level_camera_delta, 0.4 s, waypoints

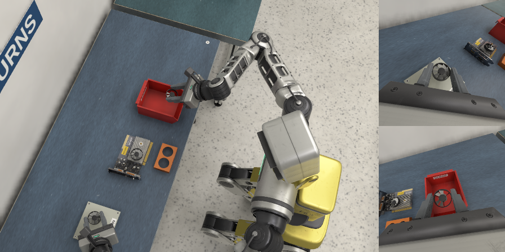R 13 1247 663, -73 64 24, 31 0 95, 43. L -235 1315 226, -30 58 76, 93 0 37, 42. Base. Camera 1377, 5 92 39, 100 -6 0

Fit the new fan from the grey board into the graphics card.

R500500500500500500483 L541476578499526500483 B500500500
